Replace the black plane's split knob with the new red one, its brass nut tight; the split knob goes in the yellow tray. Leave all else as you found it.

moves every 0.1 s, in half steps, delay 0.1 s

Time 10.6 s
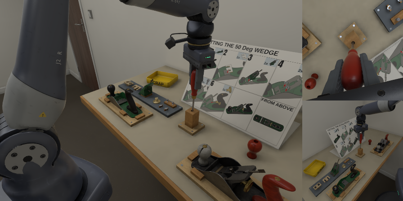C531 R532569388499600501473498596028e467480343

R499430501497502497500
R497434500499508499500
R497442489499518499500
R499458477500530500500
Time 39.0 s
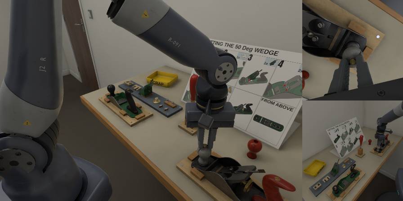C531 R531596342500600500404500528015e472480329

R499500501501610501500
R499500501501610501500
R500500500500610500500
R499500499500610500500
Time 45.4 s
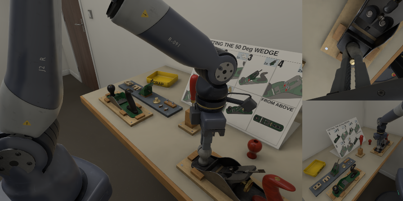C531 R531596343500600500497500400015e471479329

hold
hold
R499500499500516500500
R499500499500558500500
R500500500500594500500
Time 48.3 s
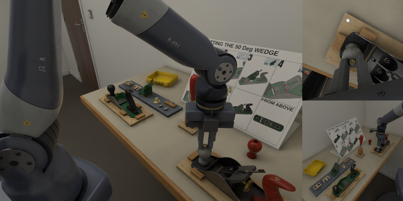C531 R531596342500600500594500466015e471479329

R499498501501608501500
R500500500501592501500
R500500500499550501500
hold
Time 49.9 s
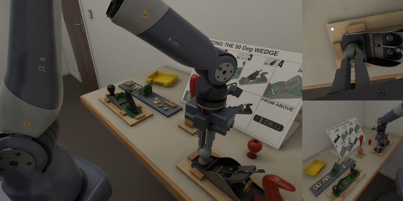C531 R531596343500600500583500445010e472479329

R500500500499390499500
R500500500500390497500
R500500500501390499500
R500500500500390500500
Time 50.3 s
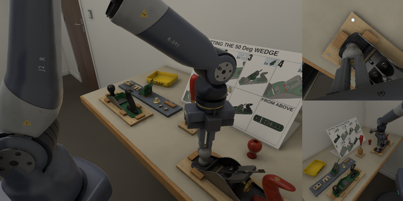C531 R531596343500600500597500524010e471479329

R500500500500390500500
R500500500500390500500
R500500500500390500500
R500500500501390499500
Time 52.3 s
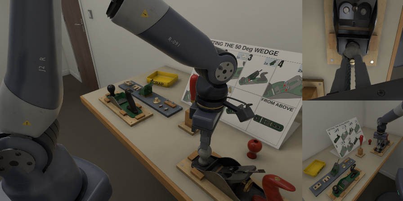C531 R531595342500600499465499406010e471479329

R499500501501428499500
R499500501500470500500
hold
hold
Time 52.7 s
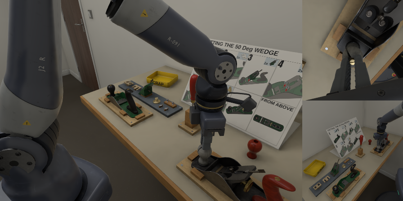C531 R531595342500600499497499400010e471479329

R500500500501500501505
hold
hold
hold
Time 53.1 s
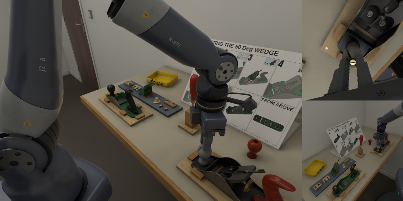C531 R531596343499600500497500400015e472480329

R499498499500518500500
R499498499500560500500
R500500500500596500500
R500500500500608500500
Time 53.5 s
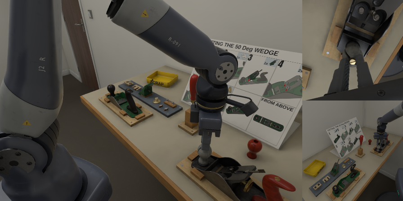C531 R531596343500600500459500409015e471479329

R499500501500610500500
R497498500500610500500
R499500499499612501500
R499500499499610501500
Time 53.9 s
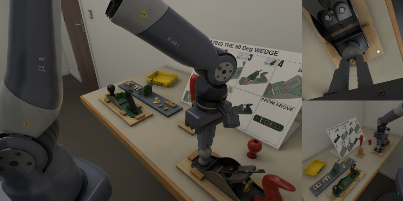C531 R531595343500600500405500468015e471479329

R500500500500610500500
R500498500500610500500
R500500500501610501500
R500500500501610501500
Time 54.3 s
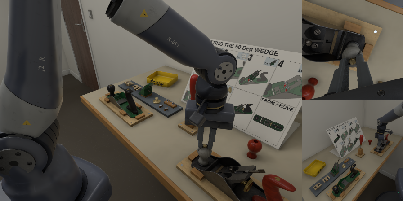C531 R531596343500600500413500548015e471479329

R499500499499608501500
R499500499499610501500
R499500501500610500500
R499498501500608500500
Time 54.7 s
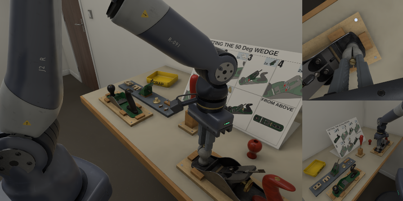C531 R531596343500600500475500597015e471479329

R500498500500610500500
R500500500500610500500
R499500499500608500500
R499500499500608500500
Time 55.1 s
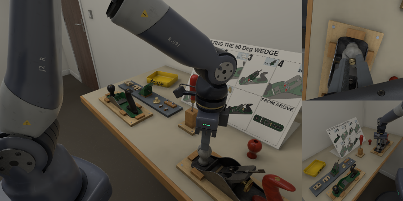C531 R531596343500600500554500584015e471479329

R500500500500610500500
R500500500501612501500
R499498501501610501500
R499498499500610500500
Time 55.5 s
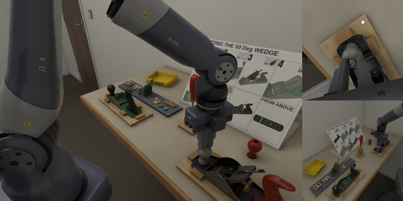C531 R531596343500600500598500518015e472479329

R499500499500610500500
R500500500500612500500
R500500500499610501500
R500500500499608501500
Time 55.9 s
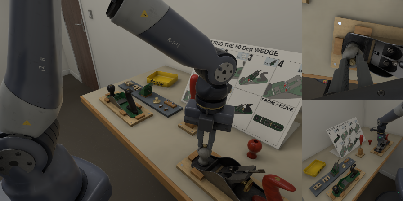C531 R531596343500600500580500440015e472479329

R499500499500592500500
R497498500500552500500
hold
R500500500
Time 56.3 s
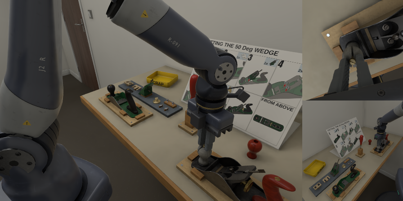C531 R531596343500600500547500412015e471479329

R500500500500500500496
hold
R500498500500500500497
hold
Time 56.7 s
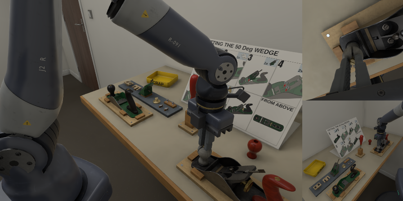C531 R531596342499600500547500412010e472480329

R500500500501496499500
R500498500501462499500
R500498500500420500500
R500498500499396499500
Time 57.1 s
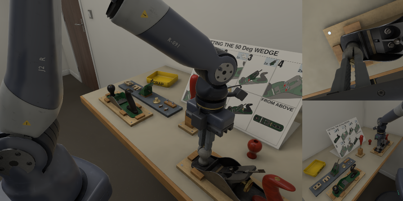C531 R531596342500600500570500429010e472480329

R500498500500390497500
R500498500501390499500
R500498500500390500500
R500498500500388500500
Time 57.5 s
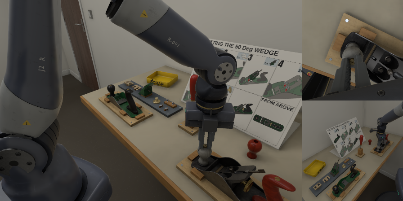C531 R531596342500600500600500503010e471479329

R500498500500388500500
R500498500500392500500
R500498500501390499500
R500498500501388499500
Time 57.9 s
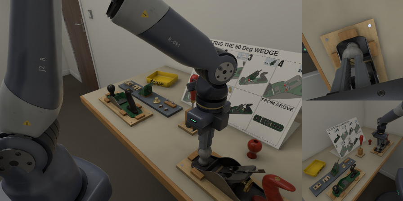C531 R531596343500600500565500576010e471479329

R500498500500390500500
R500498500499390499500
R500500500501392499500
R500498500501392499500
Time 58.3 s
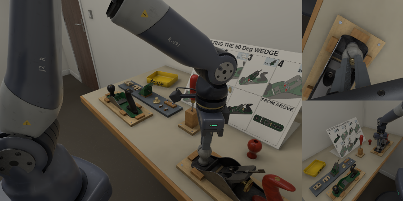C531 R531596343500600500490500599010e471479329

R500498500500390500500
R500500500499390499500
R500500500499390499500
R500500500501390499500
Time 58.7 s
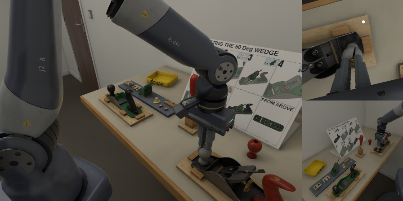C531 R531596343500600500420500560010e471479329

R500500500501390499500
R500500500500390500500
R500498500499390499500
R500498500500388497500
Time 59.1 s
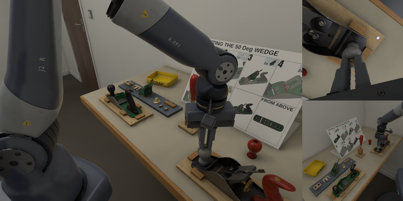C531 R531596343500600500402499482010e471479329

R500498500501390499500
R500500500500392500500
R500500500500390500500
R500498500501388499500
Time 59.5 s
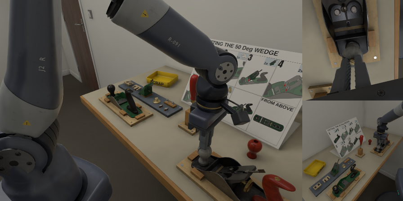C531 R531595343499600500447500415010e472479329

R500498500501394499500
R500500500499428499500
R500500500499472499500
hold
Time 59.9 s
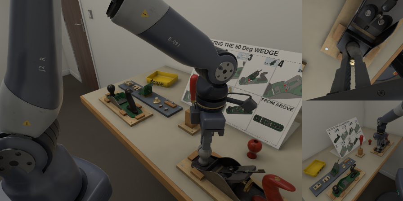C531 R531595343500600499497499400010e471479329

hold
R500500500500500500505
hold
hold
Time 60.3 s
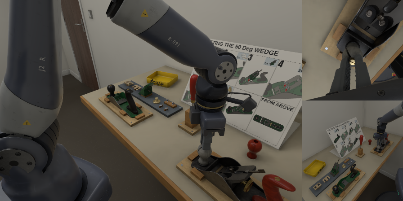C531 R531596343500600499497499400015e471479329

hold
R497498500500504500500
R497498500500538500500
R500500500500580500500
R500500500500604500500
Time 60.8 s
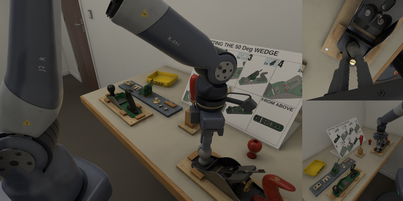C531 R531595343500600500477499403015e471479329

R500500500500608500500
R499498499500608500500
R499498499500608500500
R499500499500610500500
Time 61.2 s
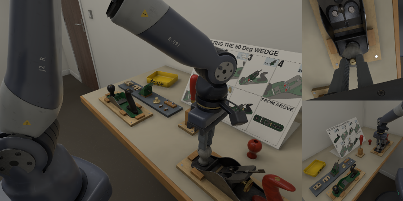C531 R531595343500600500414500450015e471479329

R500500500501610501500
R500500500501610501500
R500500500500610500500
R497500500499608501500
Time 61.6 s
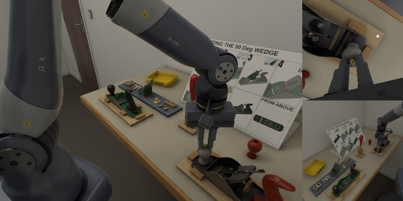C531 R531596343500600500404500529015e471479329

R497498500499610501500
R500498500500612500500
R500498500500610500500
R500500500500610500500
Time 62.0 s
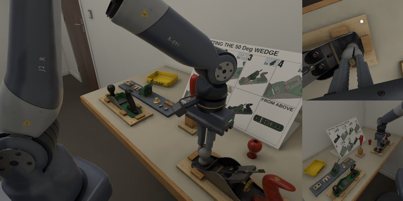C531 R531595343500600500456500590015e471479329

R500500500500610500500
R499500499500608500500
R499500499501610501500
R500498500501610501500
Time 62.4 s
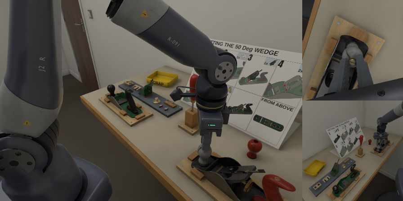C531 R531595342500600500536500593015e471479329

R500498500500610500500
R500500500500608500500
R497500500500610500500
R499500499500610500500
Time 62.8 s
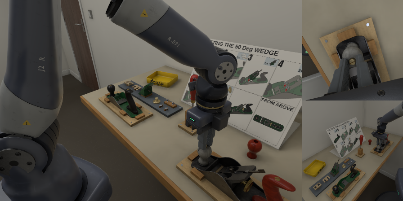C531 R531595343500600500593500537015e471479329

R500498500500610500500
R500500500499612501500
R500500500499608501500
R500500500500610500500
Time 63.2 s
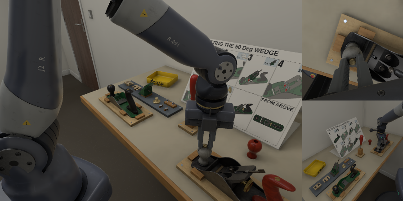C531 R531596343500600499590500457015e471479329

R499498501500608500500
R497498500500574500500
R499498499500530500500
hold
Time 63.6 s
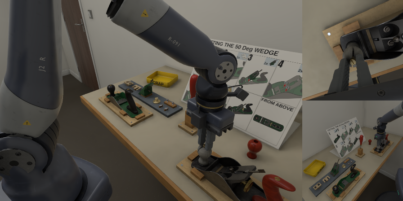C531 R531595343500600500547500412015e471479329

R500500500
R500500500500500500496
hold
R500500500500500500497
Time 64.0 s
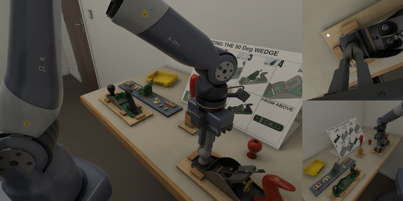C531 R531595343500600500547500412011e471479329

R500500500500500500497
hold
hold
R500500500501496499500
R500500500501462499500
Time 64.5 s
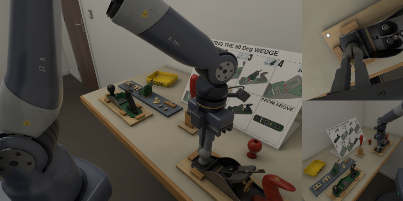C531 R531595343500600500548500412010e471479329

R500500500500420500500
R500500500500396500500
R500500500501390499500
R500500500500388497500
